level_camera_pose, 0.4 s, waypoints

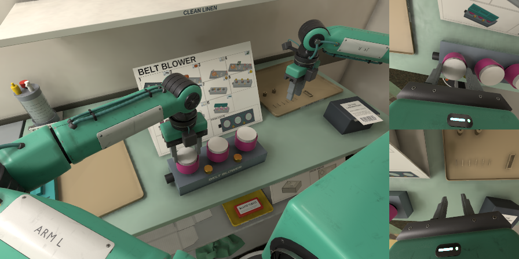R 336 490 662, 0 100 -1, 83 0 56, 34. L -43 498 409, -1 100 0, 92 1 40, 59. Base. Camera 610, -3 70 71, 100 4 0
R584622416500600499583500556034 L489625352499600500592501540059 B500500500

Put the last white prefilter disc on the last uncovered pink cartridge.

L489625352500600500592500540070 B500499501
